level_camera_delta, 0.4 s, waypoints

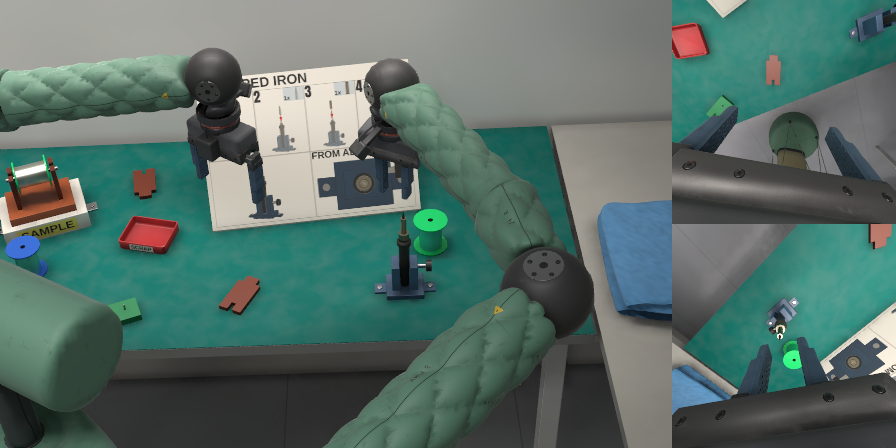R 32 1180 1435, 0 100 0, -88 0 48, 33. L -242 1118 1393, 0 100 0, 81 0 -59, 110. Base. Camera 2228, -4 66 75, 100 6 0

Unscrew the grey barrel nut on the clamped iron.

R513562502500555499500 L500500500500500500500 B500500500
